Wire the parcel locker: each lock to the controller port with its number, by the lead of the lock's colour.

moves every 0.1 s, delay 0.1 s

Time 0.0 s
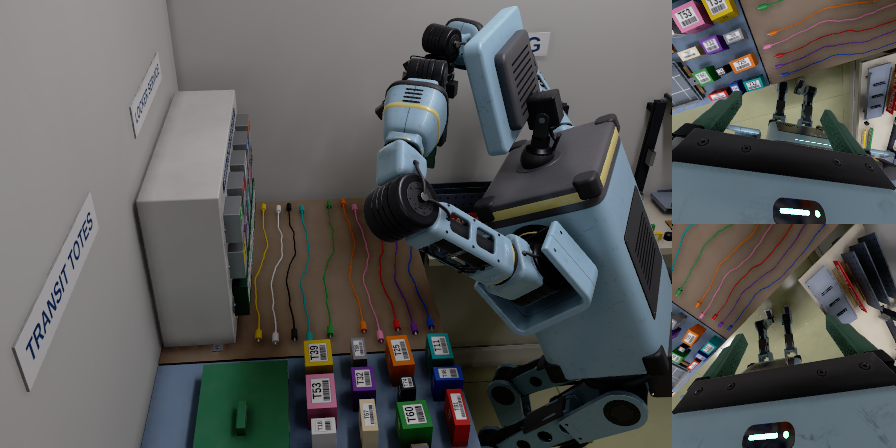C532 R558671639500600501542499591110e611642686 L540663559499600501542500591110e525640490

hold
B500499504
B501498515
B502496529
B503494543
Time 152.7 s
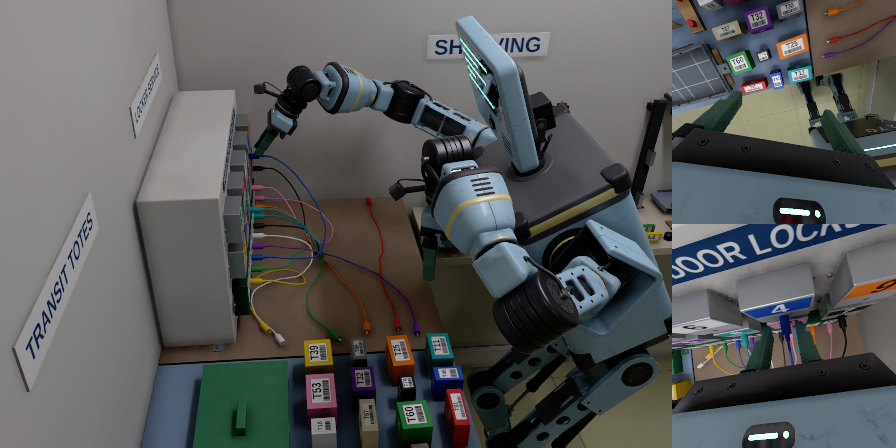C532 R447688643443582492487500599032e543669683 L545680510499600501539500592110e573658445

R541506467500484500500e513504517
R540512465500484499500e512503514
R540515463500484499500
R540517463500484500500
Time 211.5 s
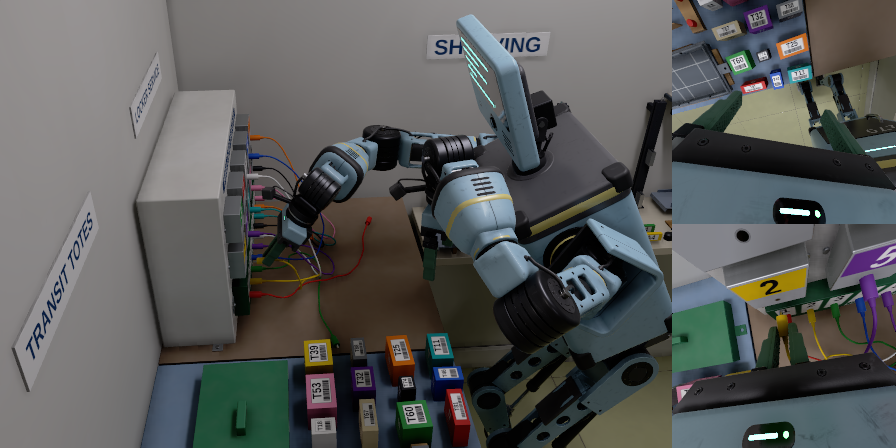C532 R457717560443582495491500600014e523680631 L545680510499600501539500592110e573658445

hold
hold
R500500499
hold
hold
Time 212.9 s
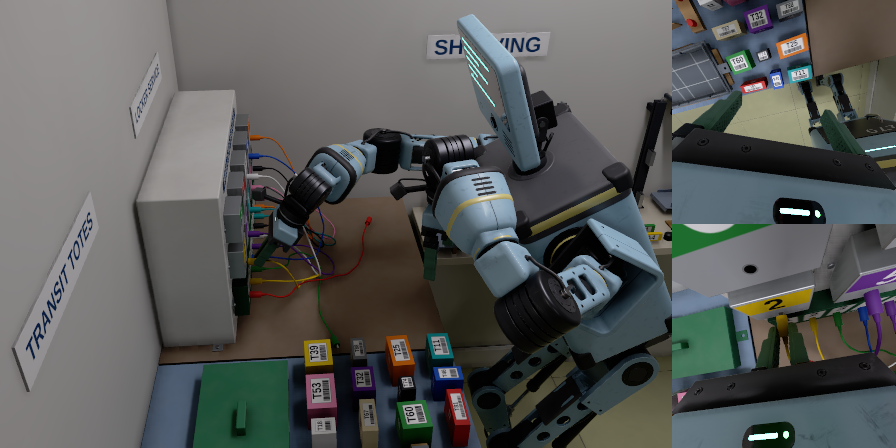C532 R452717560443582495491500600014e524681627 L545680510499600501539500592110e573658445

R497500500
hold
R496500500
R494500499499500502500
R491500499499500503500
R489500499500500503500
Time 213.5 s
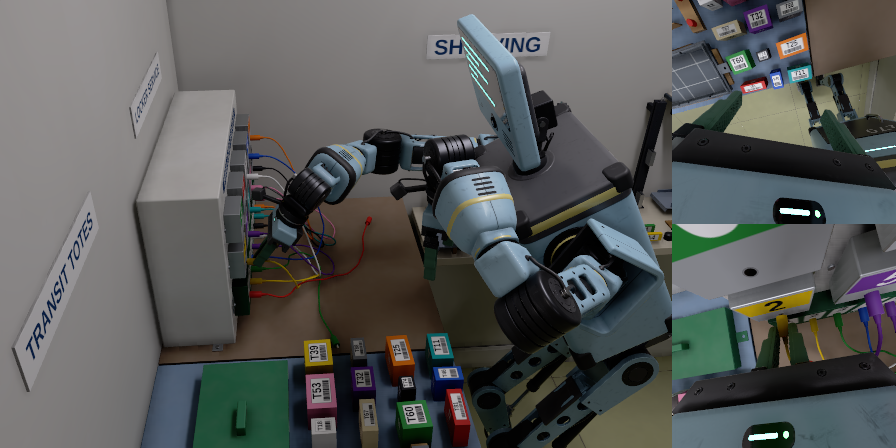C532 R451717560442582495491501600014e524681627 L545680511499600501539500592110e573658445

R489500499500500503500
R489500499
hold
hold
R495500499499500502500
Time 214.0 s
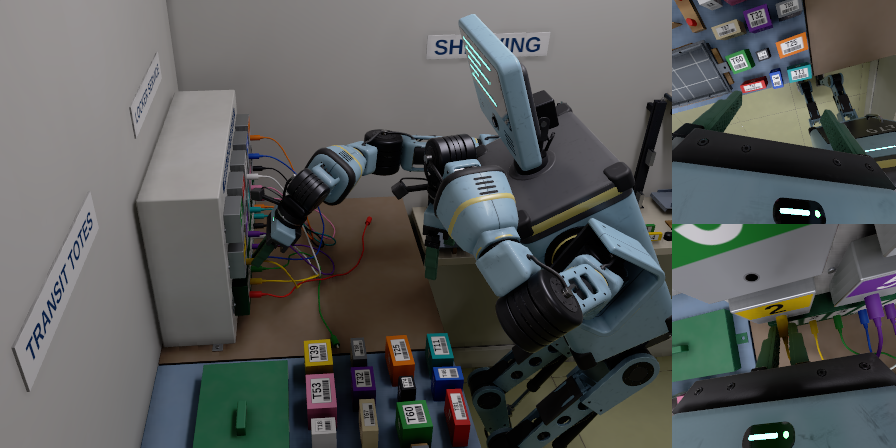C532 R451717560443582495491500600014e524681626 L546680511499600501539500592110e573658445

R501499500499500500500
hold
R502499499
hold
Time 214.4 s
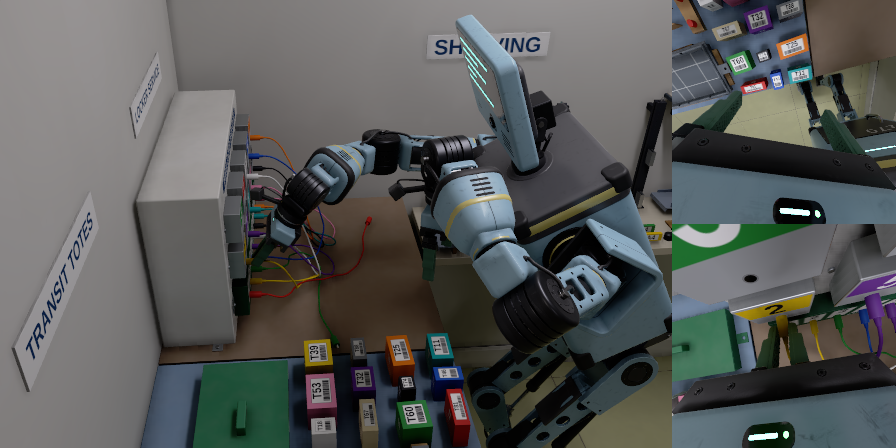C532 R451717560443582495492500600013e523681627 L545680510499600501539500592110e573658445

hold
R501499499500499500518
hold
hold
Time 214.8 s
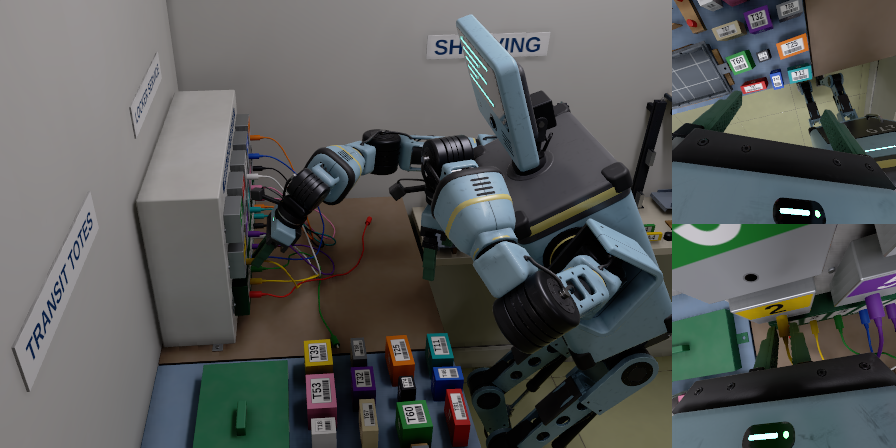C532 R451717559443582494491501600031e524681627 L545680510499600501539500592110e573658445

hold
R501498501500501500500
R507487503500503500500e501490504
R514475506500505500500e502483508
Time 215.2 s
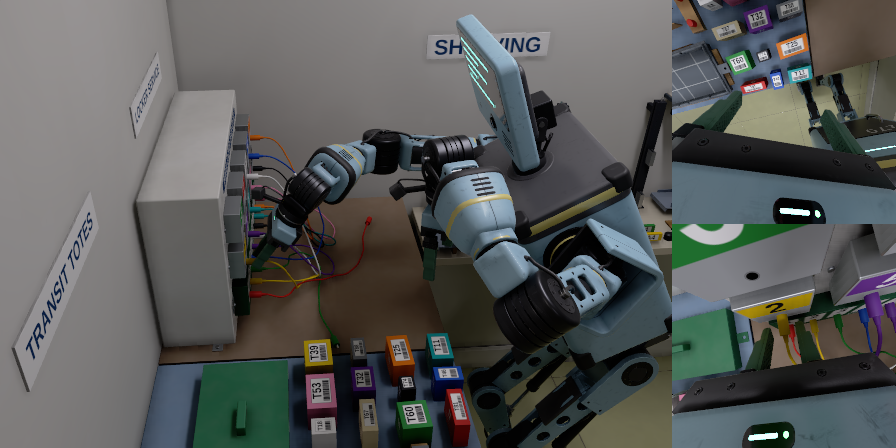C532 R452715560442582495493501600031e524680628 L545680510499600501539500592110e573658445

R521472517500510499500e502480514
R523475529500516499500
R523482537500518500500
R523486540501519500500
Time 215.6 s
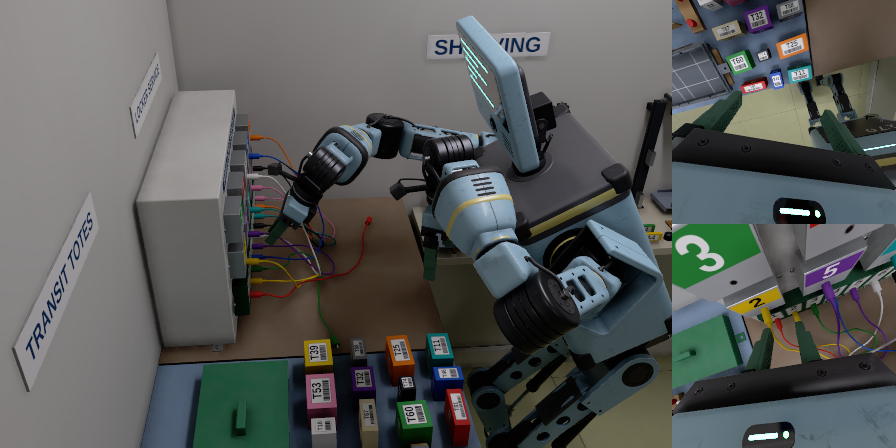C532 R462704571442581507513501599031e525672637 L545680510499600501539500592110e573658445

R523487541501519499500
R523488541500519499500
R524493542500519499500e508488528
R524498542500519499500e512478528
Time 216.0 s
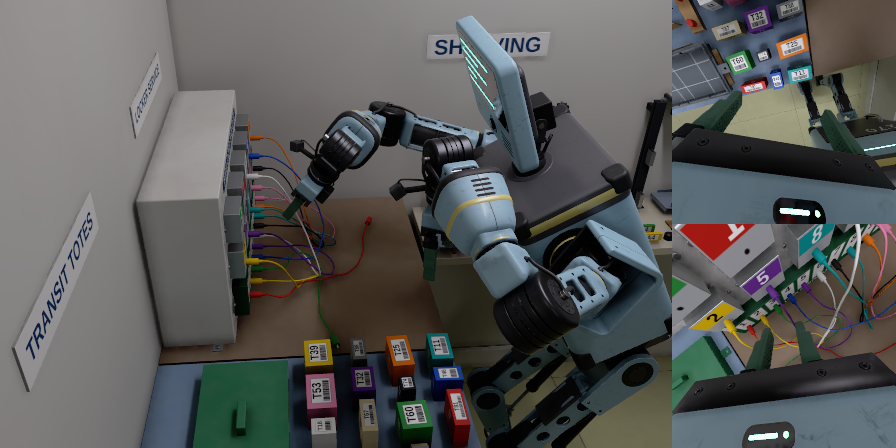C532 R472699589447582522540501592031e527668648 L545680510499600501539500592110e573658445

R525503542500519499500e515473527
R525508541500519499500e516475525
R525513541500519499500e515482524
R524516539501519499500e513489522
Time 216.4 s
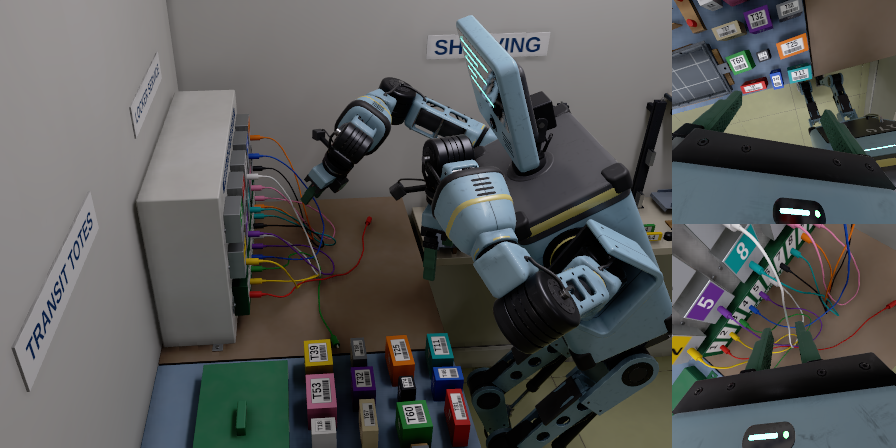C532 R483702607456582536565501576031e534658660 L545680510499600501539500592110e573658445

R523519537500519499500e511494520
R523522536500519499500e509501520
R523524535500519500500e508505520
R523526534500518500500e509502518
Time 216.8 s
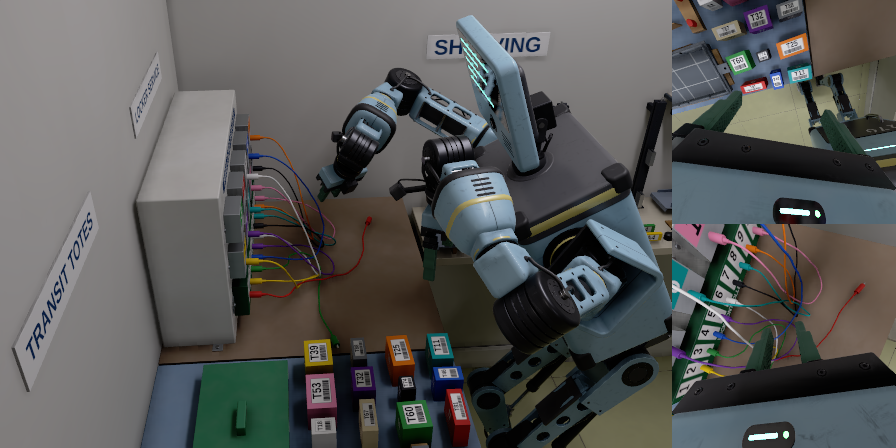C532 R493712624468582548584501555031e538658669 L545680510499600501539500592110e573658445

R522526532500518499500e508504517
R522527531500519499500e506510517
R521529531500519499500e506514518
R521529531500518500500
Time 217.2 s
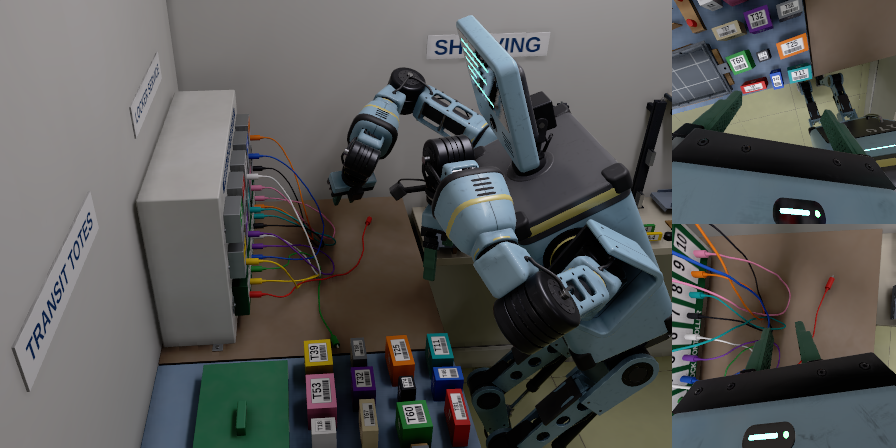C532 R503724638483582554596500529031e541662677 L545680510499600501539500592110e573658445

R521528531500518500500
R522528531500519500500
R521528531500519499500
R519528532500518499500
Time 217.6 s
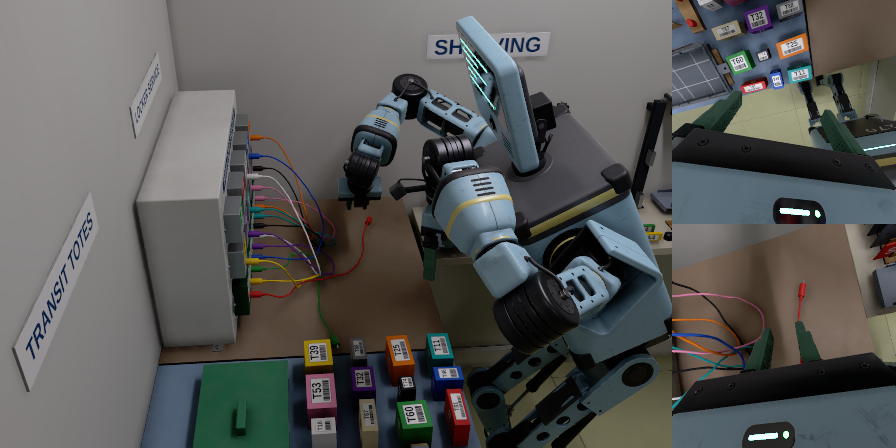C532 R512736652499582557600500501031e546670686 L545680510499600501539500592110e573658445

R515526535500518500500e516514521
R511522535500517500500
R509518529500513500500
R508515521500508500500
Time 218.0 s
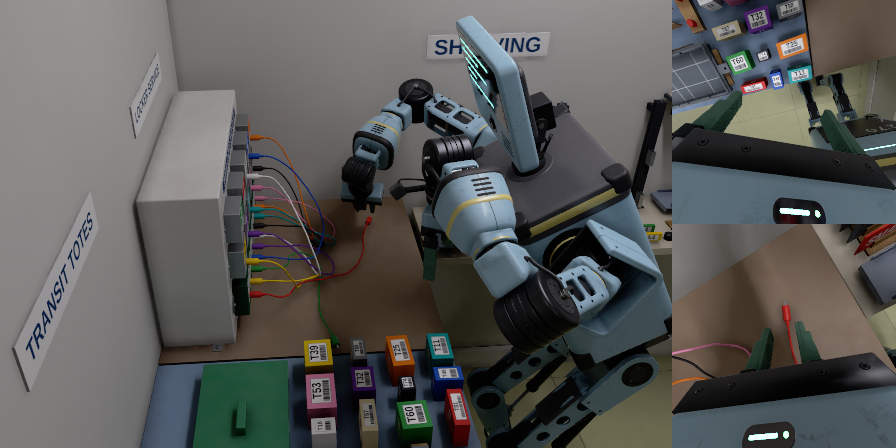C532 R518747666513582555597500477031e552676695 L545680510499600501539500592110e573658445

R504508511
hold
hold
hold
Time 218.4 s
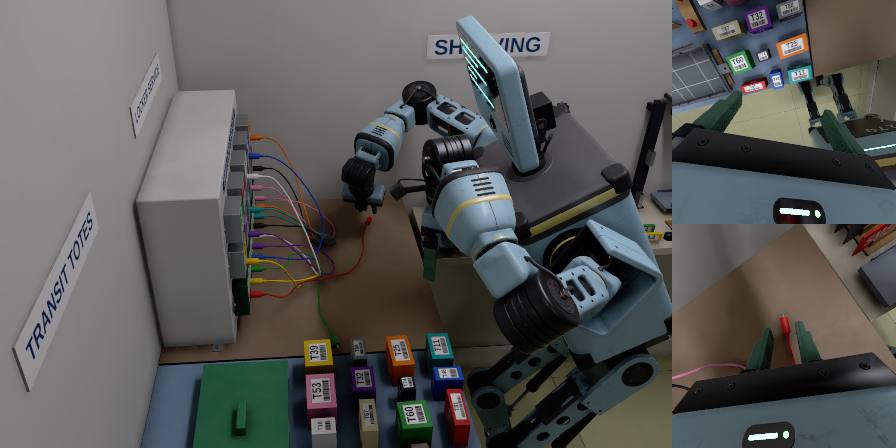C532 R519749669515582555597500474031e554677697 L545680510499600501539500592110e573658445

hold
R500512503
R500523506501500500500
R501524508
R501519507
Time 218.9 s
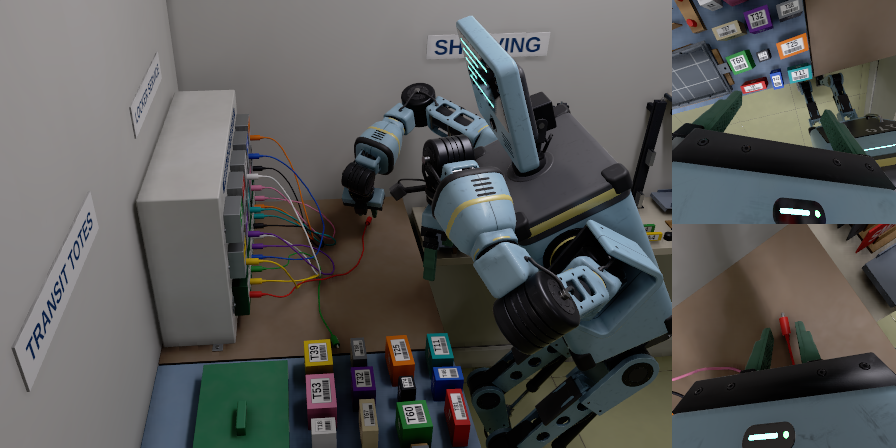C532 R519755671515582556597500474031e553680697 L545680510499600501539500592110e573658445

R502514506
R501510504500500500500
R501506502
hold
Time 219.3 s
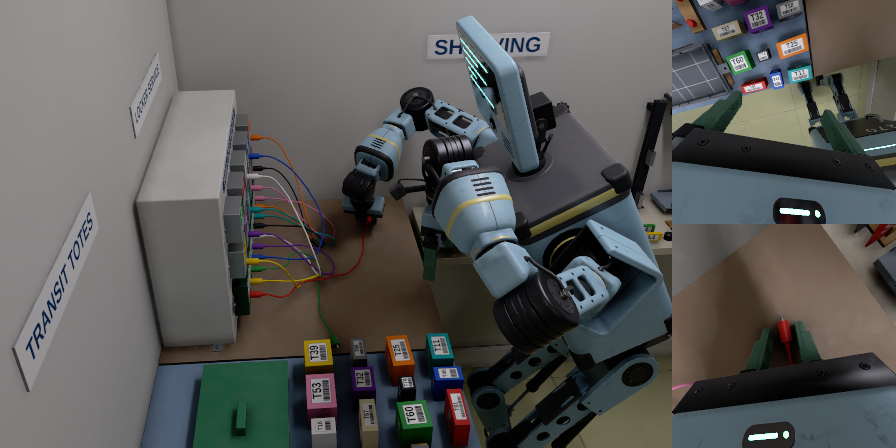C532 R519760673515582556597500474032e554682697 L545680510499600501539500592110e573658445

R500501500500500500468
hold
R499501501
hold
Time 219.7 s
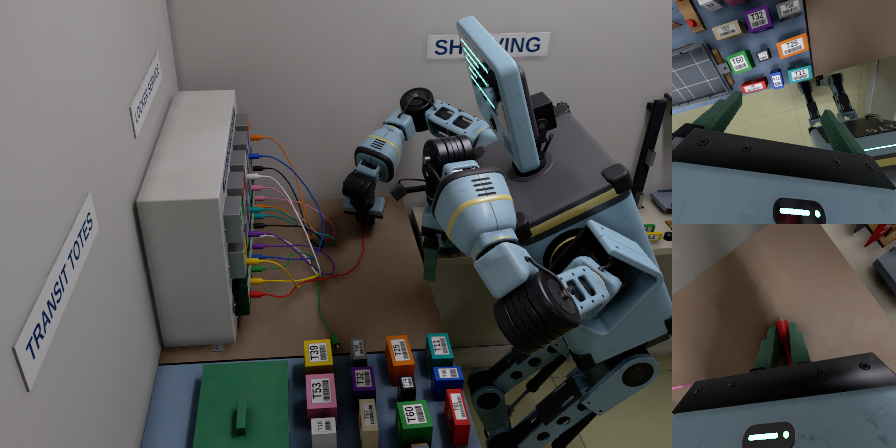C532 R520760673515582556597500474014e554682697 L545680510499600501539500592110e573658445

hold
hold
R499485499500496500500
R498469495500491500500
R498462485500487500500
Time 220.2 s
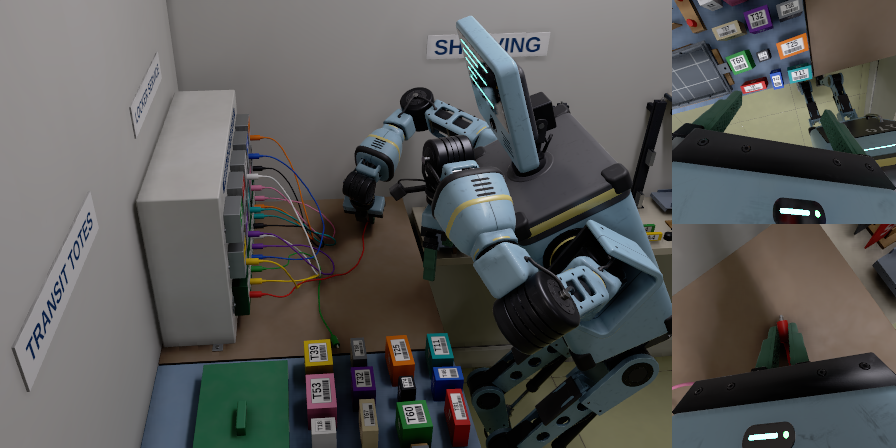C532 R519756672513582556598500478014e555680698 L545680510499600501539500592110e573658445

R498462476500483500500
R495463471500481500500e493479490
R493465470500481500500
R492465470500481500500
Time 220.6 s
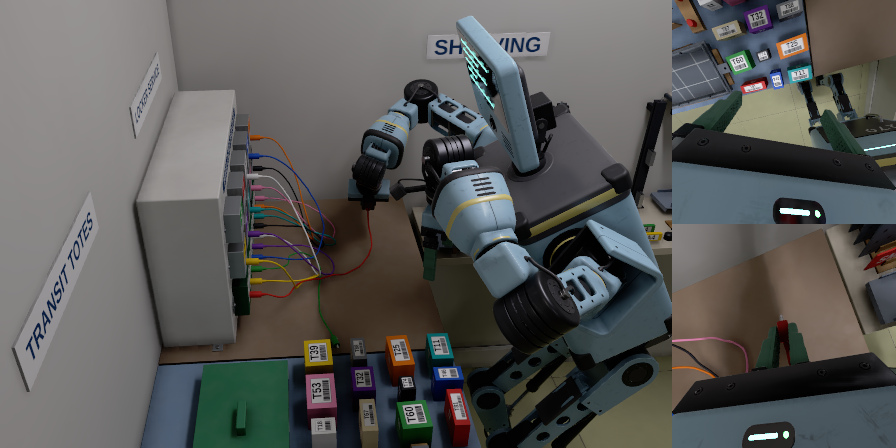C532 R518740662497582557600500504014e553672695 L545680510499600501539500592110e573658445

R492466470500481499500
R492466469500482499500
R491466468500482500500
R490467467500481500500e492479482
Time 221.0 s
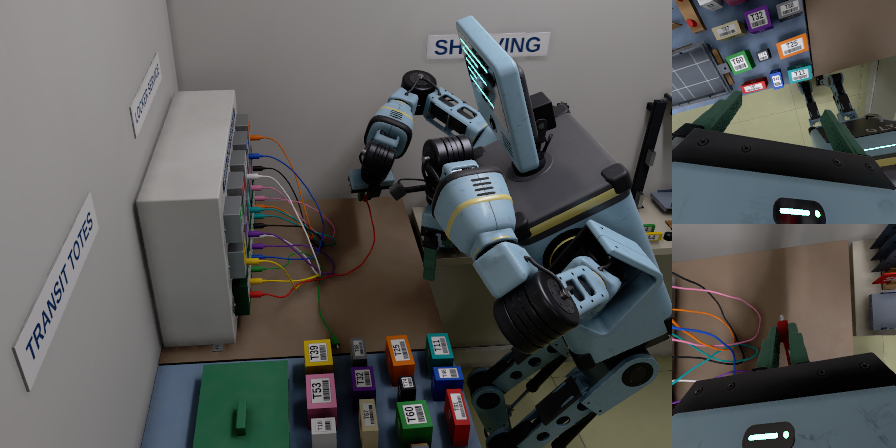C532 R514724648482582554595500532014e550664689 L545680510499600501539500592110e573658445

R489468467500481500500e493478481
R488470465500482501500e493479480
R487472463500481500500
R487474462500481500500
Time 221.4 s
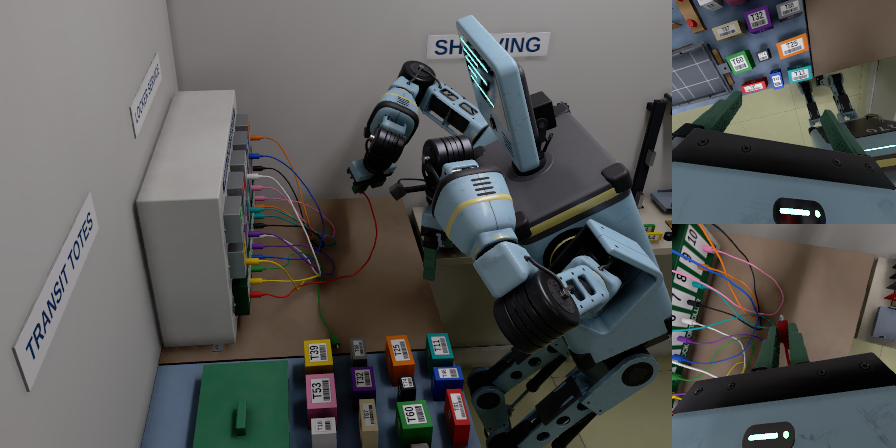C532 R509711633467582547582500558014e546655680 L545680510499600501539500592110e573658445

R485476461500482500500
R484480460500482500500
R482483458499481500500e492489477
R480485459499481501500
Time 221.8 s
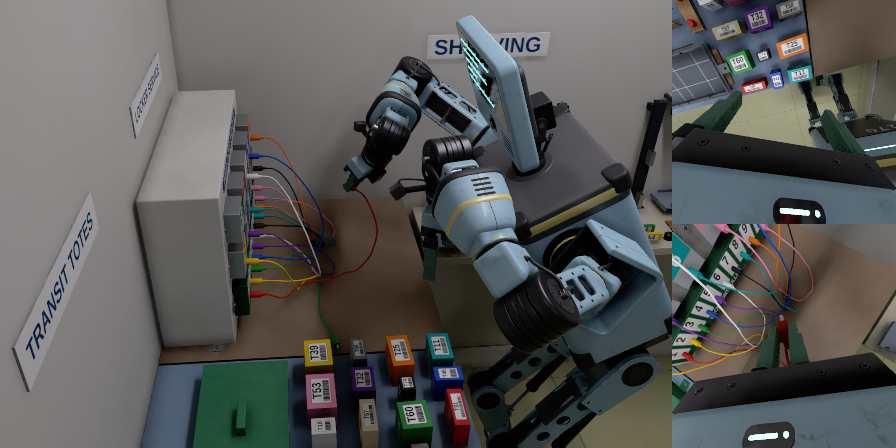C532 R503701615456582536562499578014e542650669 L545680510499600501539500592110e573658445

R478486460500481501500
R473486462500481500500
R469486466499481500500
R463486474499481501500e494502488
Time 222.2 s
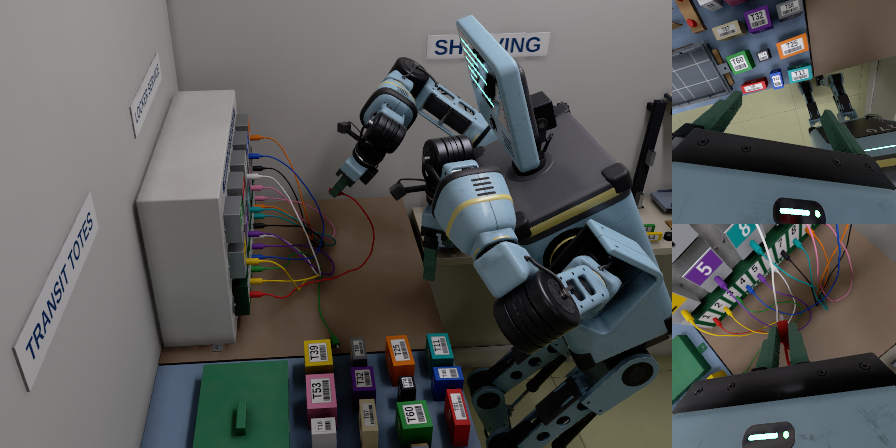C532 R492694598447582522538499593014e538649660 L545680510499600501539500592110e573658445

R459487483500481501500e495504493
R456490490500481501500e494508496
R454495493499481500500e493511497
R455505495499482500500
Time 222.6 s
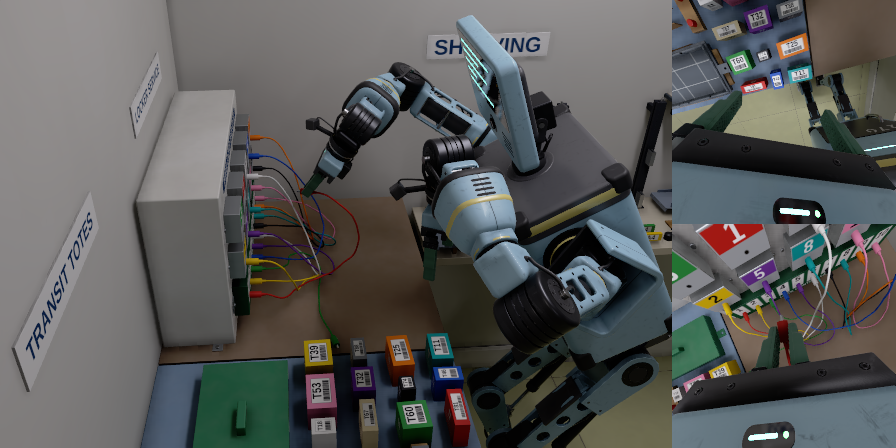C532 R474690590443582506510499600014e536652657 L545680510499600501539500592110e573658445

R457512496500485501500
R464512497500491501500
R473507499
R485503500
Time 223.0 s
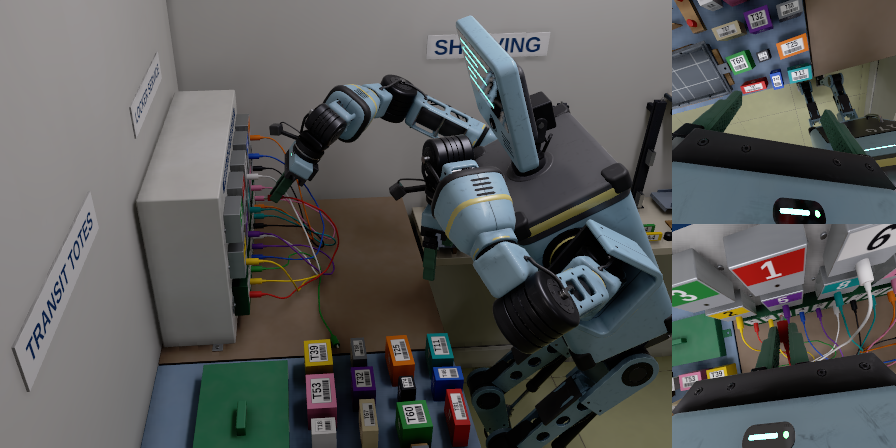C532 R457693588443582495491500600014e531659653 L545680510499600501539500592110e573658445

hold
hold
hold
hold
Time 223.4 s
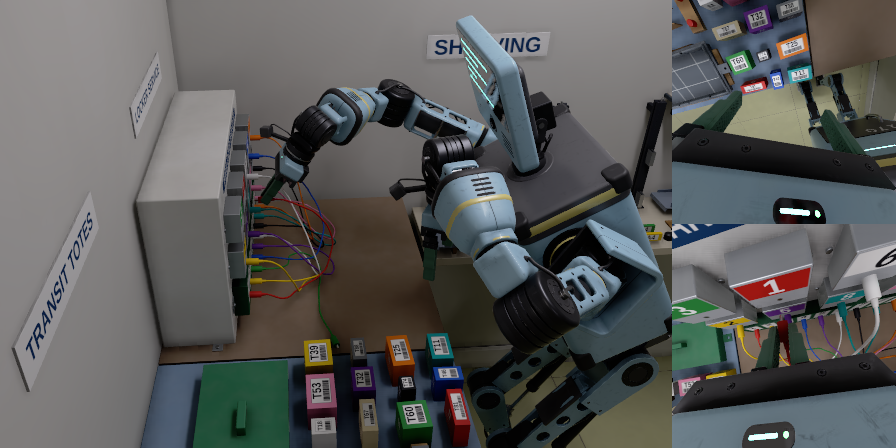C532 R455694588443582495491500600014e531659652 L545680510499600501539500592110e573658445

R495501501
R490500502
R489500501
R490500499
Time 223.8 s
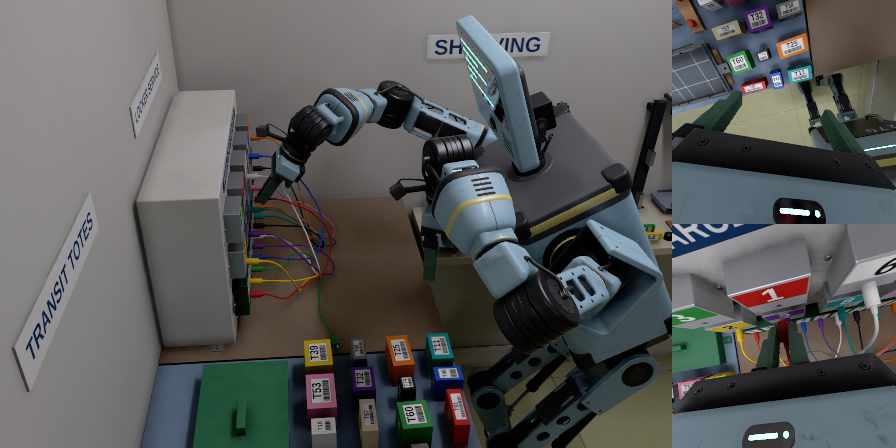C532 R451694589443582495491500600014e530660651 L545680510499600501539500592110e573658445

R491500499e499499493
R491500499
R491500500500500501500
R491500500500500503500
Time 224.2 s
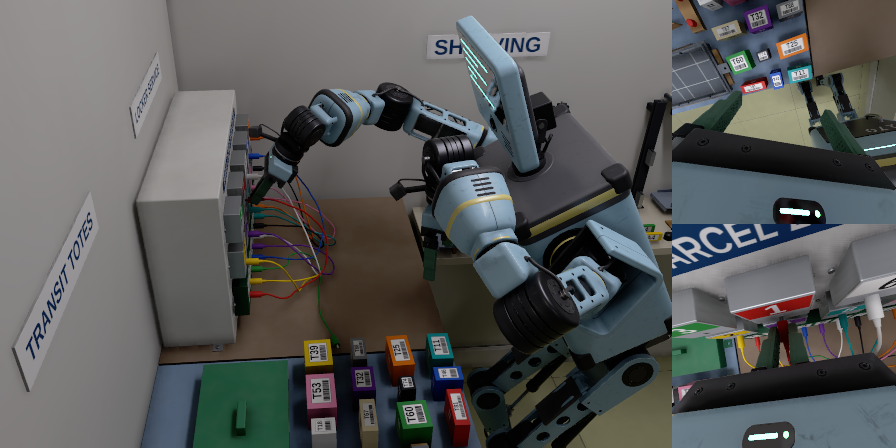C532 R448694588443582495491500600014e530660648 L545680510499600501539500592110e573658445

R489500500
R488500500499500504500
R489500500
hold
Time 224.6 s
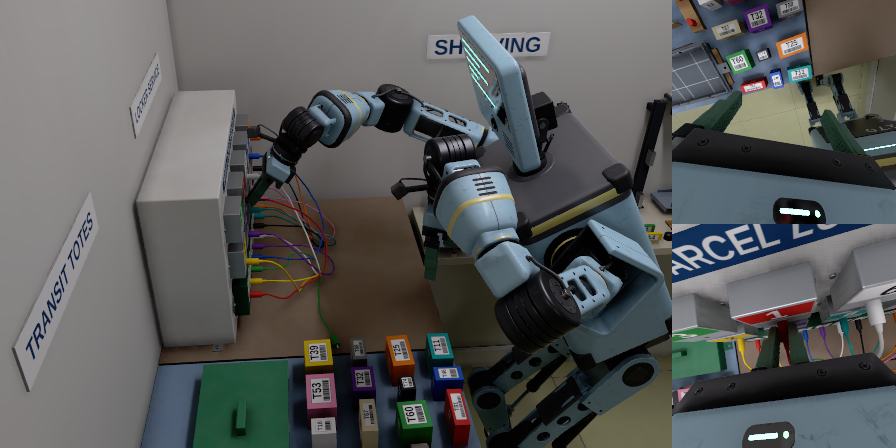C532 R447694588442581495491500600014e529661647 L546680511499600501539500592110e573658445

R492500500
hold
R493500500500501502500
R497500500500501501500
R501499501500500499500
hold
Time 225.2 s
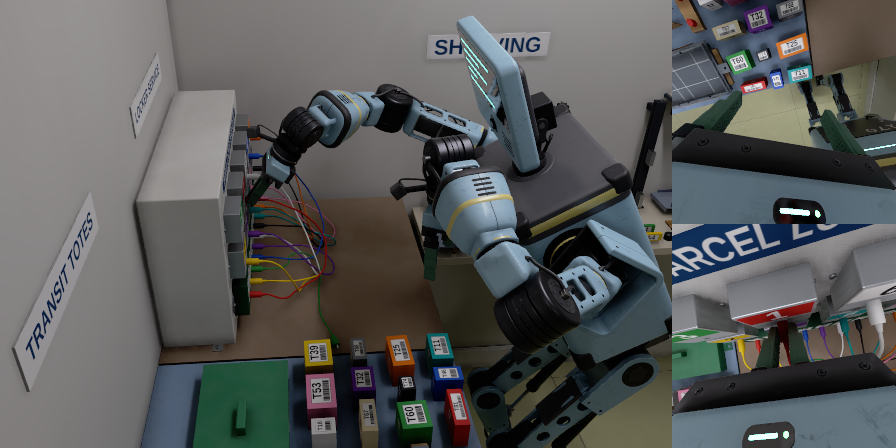C532 R447694588443582495491499600014e529661647 L545680510499600501539500592110e573658445

hold
R501500500
hold
R501500500500500500518
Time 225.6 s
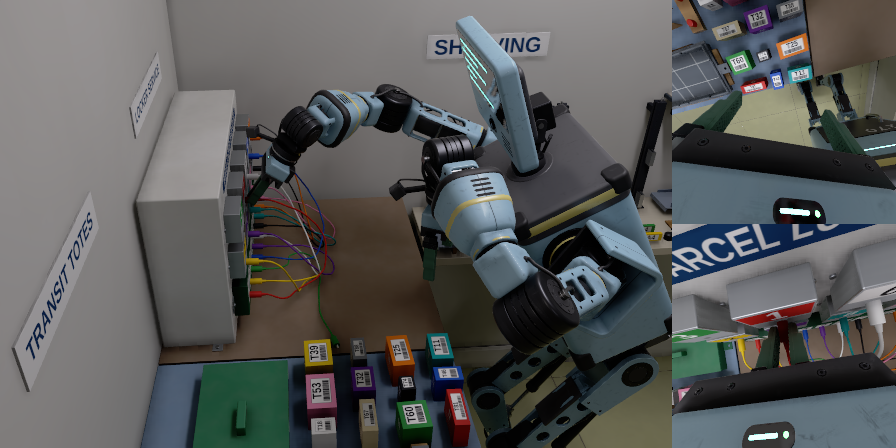C532 R447694588442582495491500600014e529661647 L545680510499600501539500592110e573658445

hold
hold
hold
R502498500
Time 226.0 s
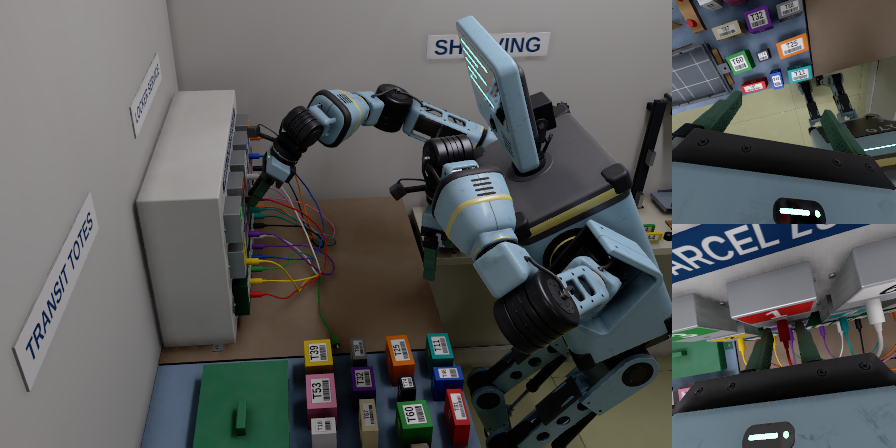C532 R447694588443582495491500600032e529661647 L545680510499600501539500592110e573658445

R508487500500498500500
R515476498500495500500
R524476489500490500500e508486509
R531484479500485500500
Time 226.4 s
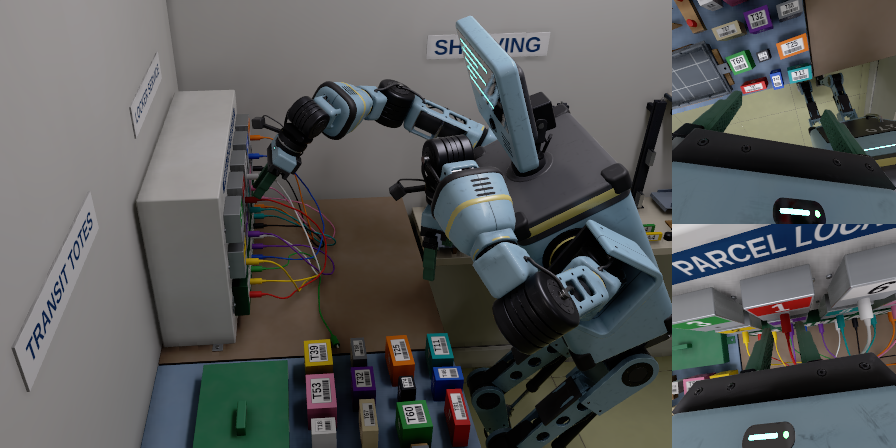C532 R453686586443582490483500599032e532657650 L545680510499600501539500592110e573658445

R533495474500483500500
R533503472500482499500
R533510472500481499500
R532515473500482500500
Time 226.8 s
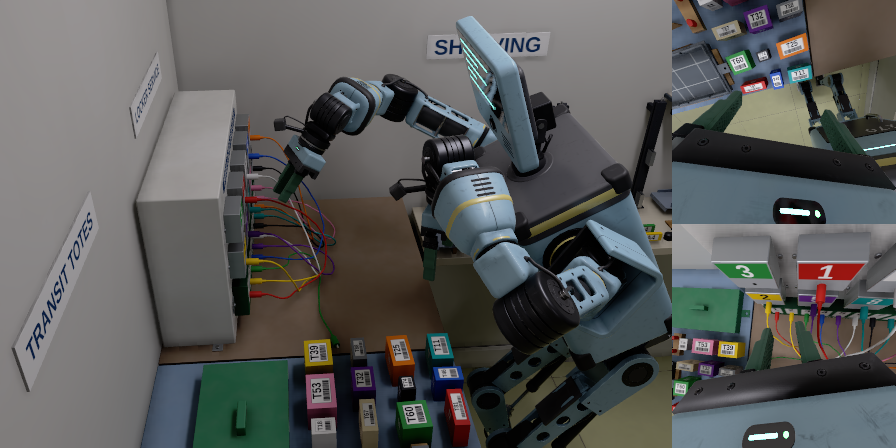C532 R468686574448582476457499590032e532657654 L545680510499600501539500592110e573658445

R532520474500482500500e499508507
R531523476500482500500e498509506
R529527479500482500500e496514505
R527529480499482500500e495516503
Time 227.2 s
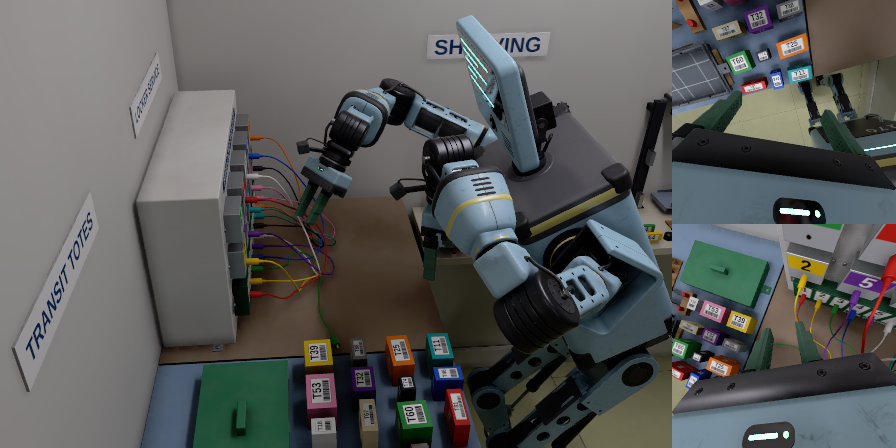C532 R482696564456582463434499575032e531662657 L545680510499600501539500592110e573658445

R525533482500482499500e495518503
R522534484500482500500e495520503
R519538486500481500500e494524501
R515540488500482500500e494526501
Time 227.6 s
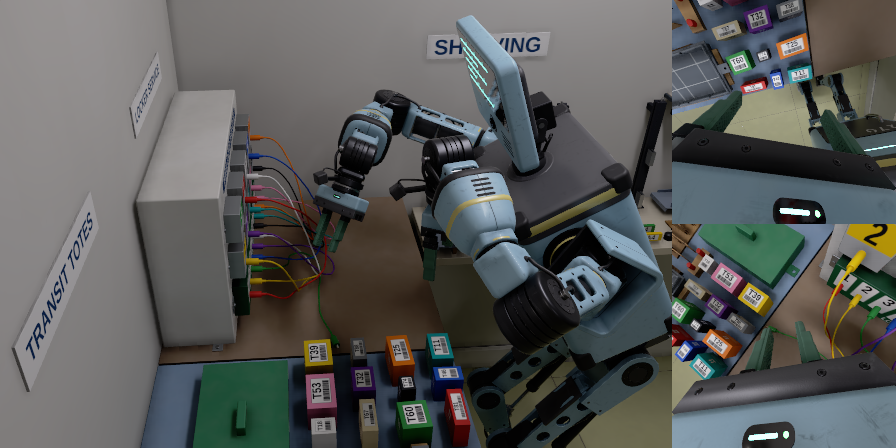C532 R492712557469582452416499554032e529670658 L545680510499600501539500592110e573658445

R510541491500482500500e495527501
R506542493500482500500e496528501
R504544495500482499500e496529498
R502542494500482500500
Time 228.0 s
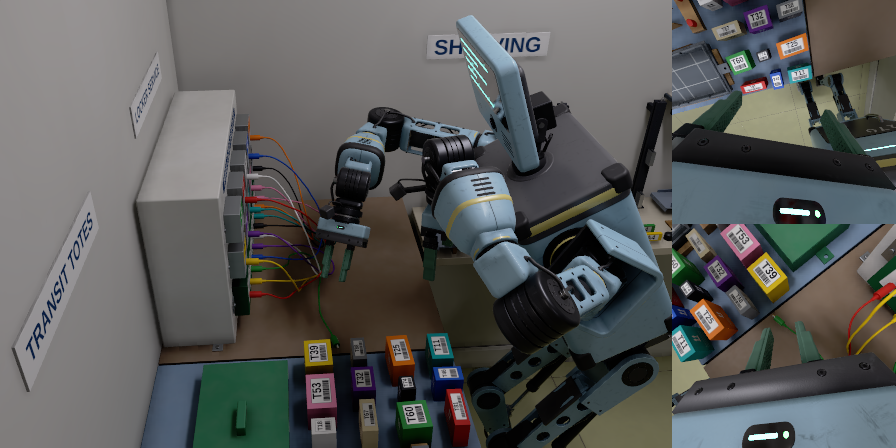C532 R496730553483582445404500529032e527683657 L545680510499600501539500592110e573658445

R502541491500482500500
R501538487499483500500
R500529484500488500500
R499519484500493501500
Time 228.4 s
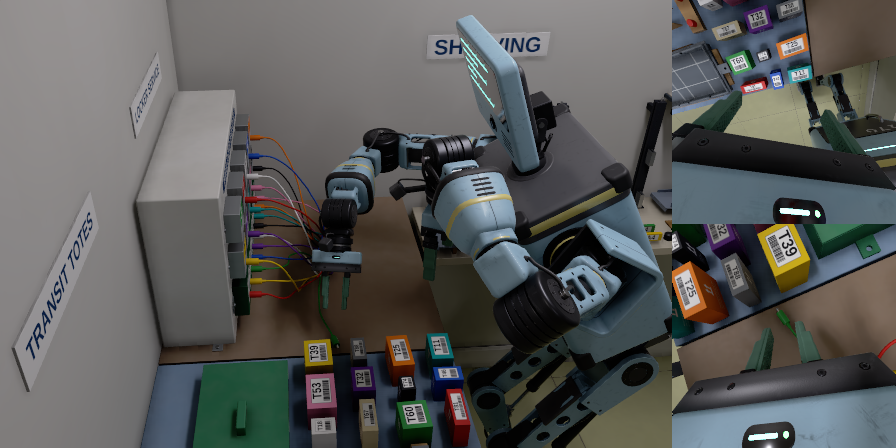C532 R496747548497582443400501505032e525695651 L545680510499600501539500592110e573658445

R499509490
hold
R500500500
hold
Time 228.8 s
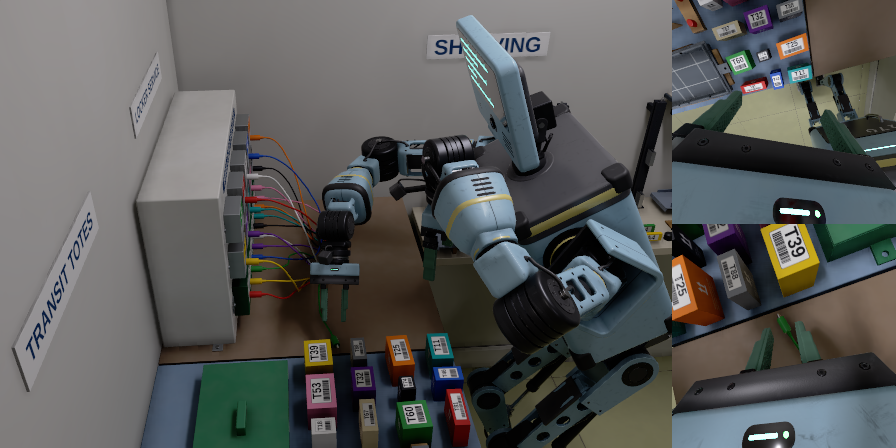C532 R496749545498582443400500503032e525697648 L545680510499600501539500592110e573658445

hold
R502511496e499502495
R503522492500500499500
R502524491
R500520492
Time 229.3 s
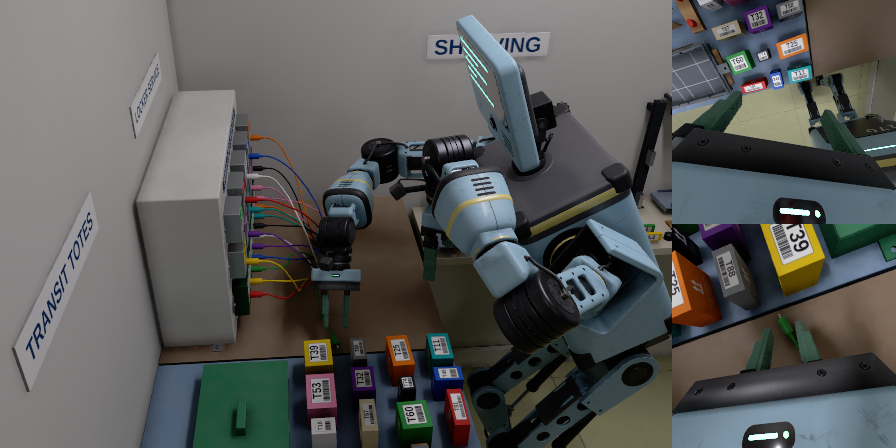C532 R497755543499582443400501503032e525700646 L545680510499600501539500592110e573658445

R500515494
R500510496
R500505498
hold
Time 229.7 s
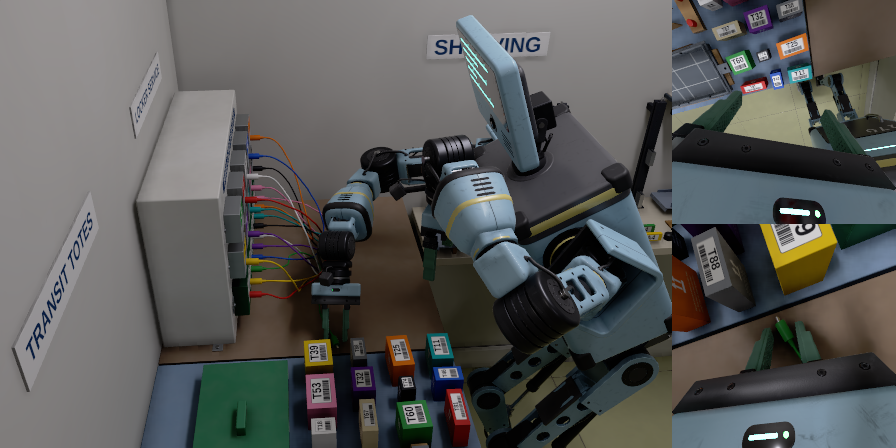C532 R497761541499582443400500503031e525703643 L545680510499600501539500592110e573658445

R500500500500500500468
hold
hold
hold
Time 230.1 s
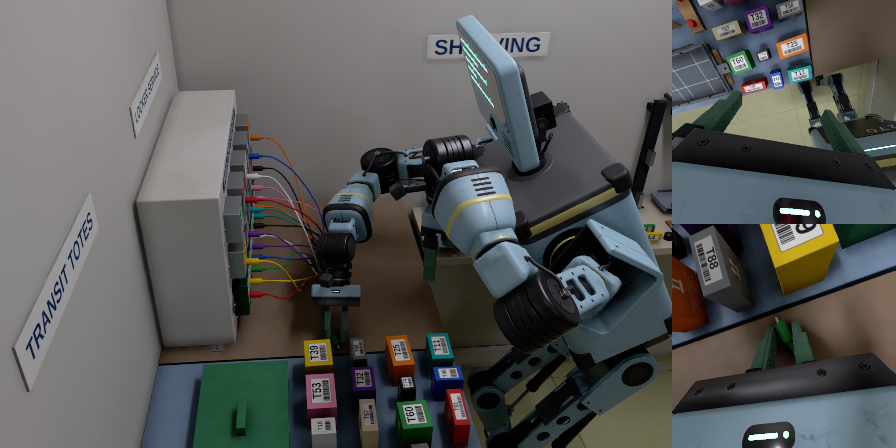C532 R497761541499582443400500503014e525703643 L545680510499600501539500592110e573658445

hold
hold
hold
R501484500500504500500
R503468501500508500500e497475505
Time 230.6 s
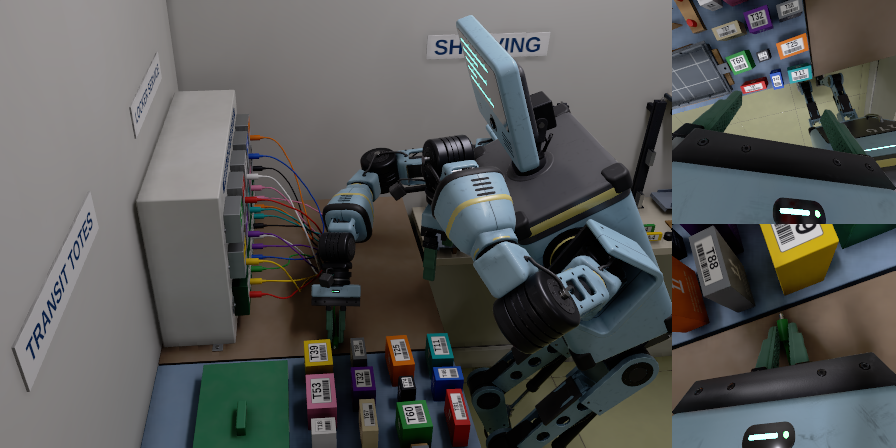C532 R497760541499582443400501503014e525701644 L545680510499600501539500592110e573658445

R507458503501512500500
R512456504501516500500
R514454505500518500500
R515455506500519499500
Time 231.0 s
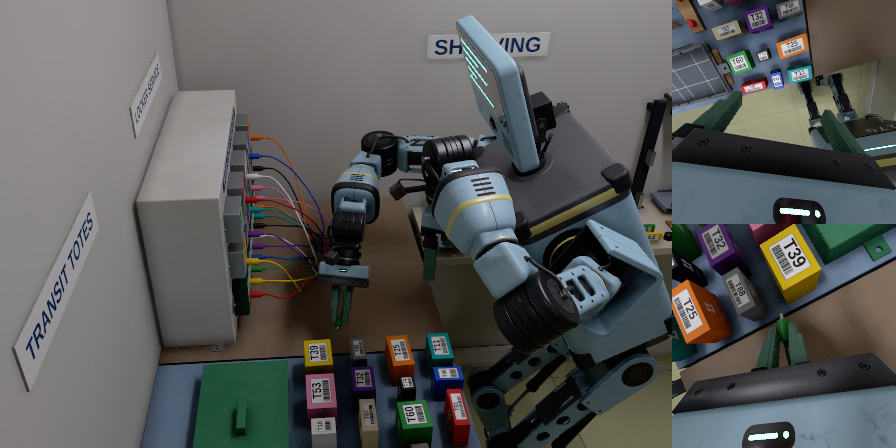C532 R501742542486582445403500524014e524687648 L545680510499600501539500592110e573658445

R516456508500519499500
R517457510500518500500e505466505
R517457514500519500500e507466505
R515459517500519499500e509466506
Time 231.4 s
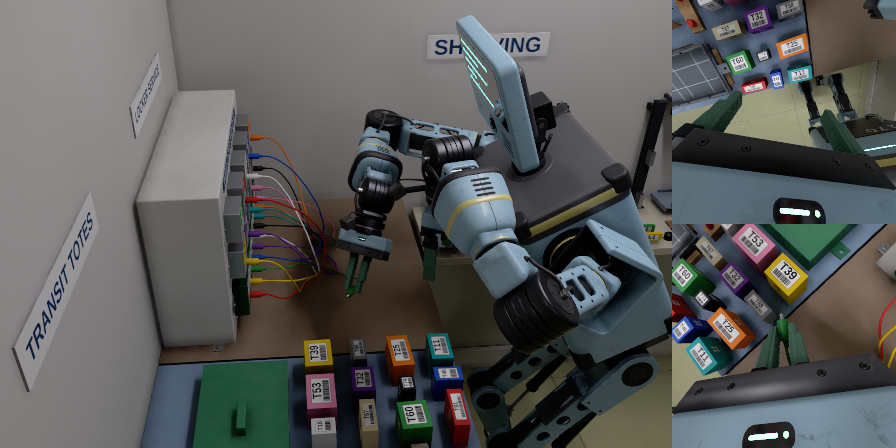C532 R508722546471582451414499550014e527672651 L545680510499600501539500592110e573658445

R510459519500518499500
R501458520500518499500
R486463520500519499500
R471469519501519500500
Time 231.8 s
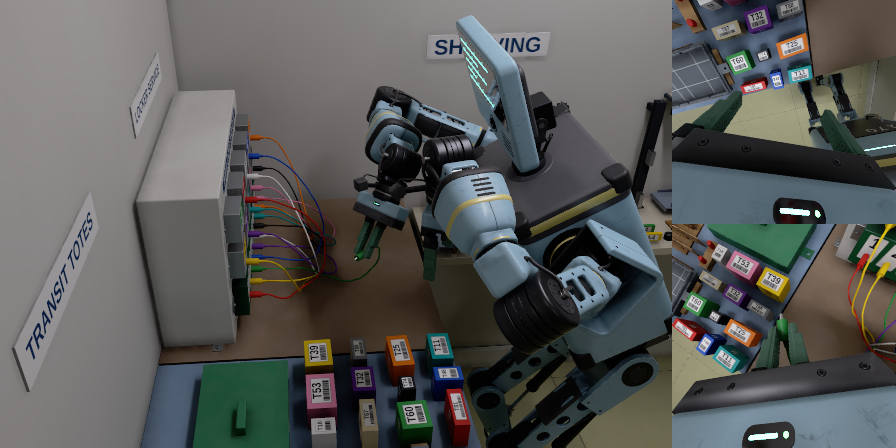C532 R510704555459582460431500573014e531660654 L545680510499600501539500592110e573658445

R461474515501518500500
R457479511500518500500e502489490
R455482507500519500500e500491484
R453485503500519500500e498493477
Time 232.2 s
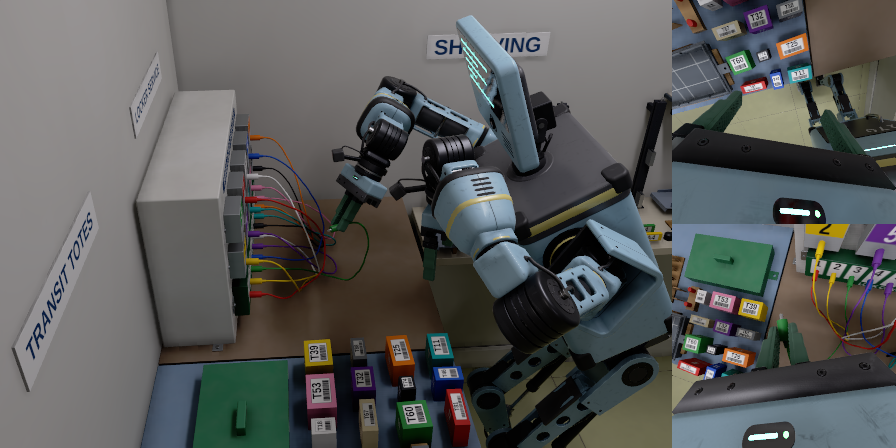C532 R492693561450582474455500589014e532656650 L545680510499600501539500592110e573658445

R452489500500519501500e497495471
R452495499500518501500e496498467
R453505499500517501500e495504467
R456513499500514501500
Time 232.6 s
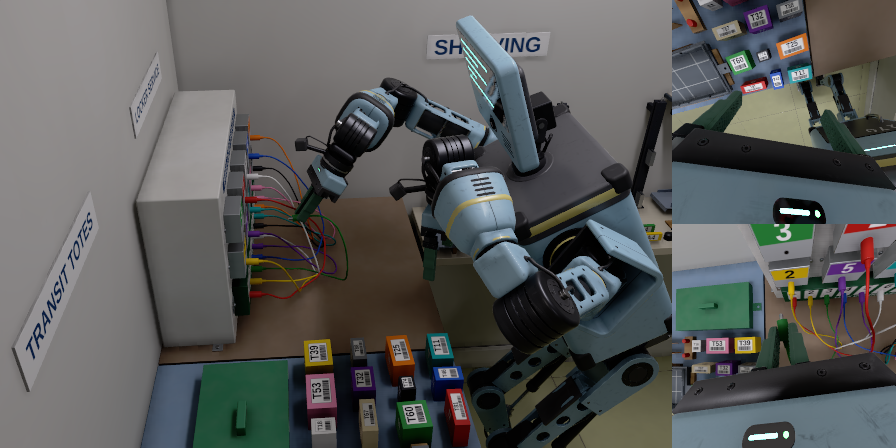C532 R472689561444582489481500598014e530655636 L545680510499600501539500592110e573658445

R464513498500508500500
R473508498
R485504499500500501500
hold
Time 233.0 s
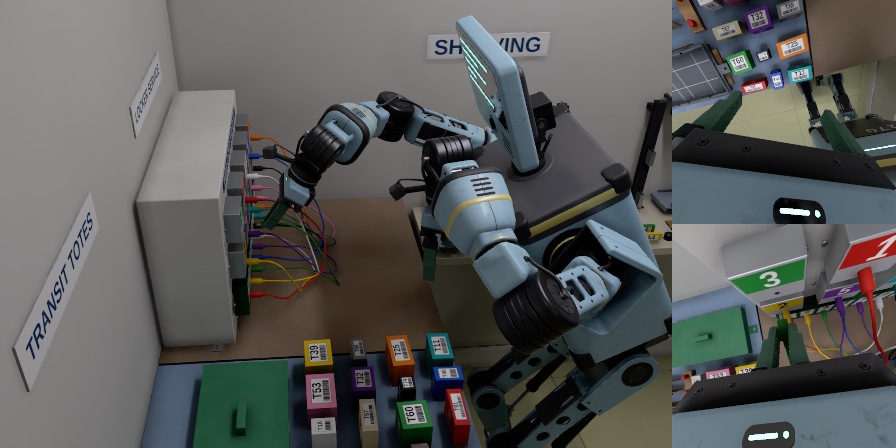C532 R457693561444582495492500600014e529659628 L545680510499600501539500592110e573658445

hold
hold
hold
R494500499
